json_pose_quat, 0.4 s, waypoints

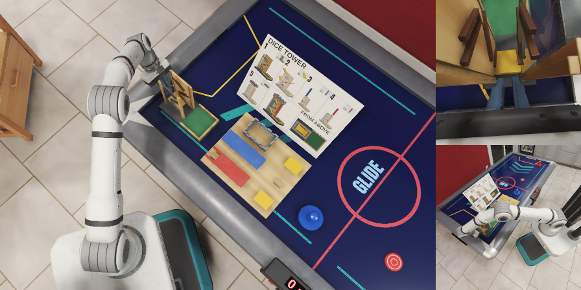R 611 -297 846, -41 -23 -88, -49 87 0, 13. Base. Camera -57 -289 2103, 29 -10 -95, -31 -95 0
{"arm": {"position": [0.611, -0.297, 0.846], "rotation": [0.234, 0.245, -0.939, 0.061], "gripper": 0.013}, "base": [0.000, 0.000, 0.000]}

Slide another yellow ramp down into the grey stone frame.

{"arm": {"position": [0.646, -0.277, 0.893], "rotation": [0.237, 0.249, -0.937, 0.059]}}
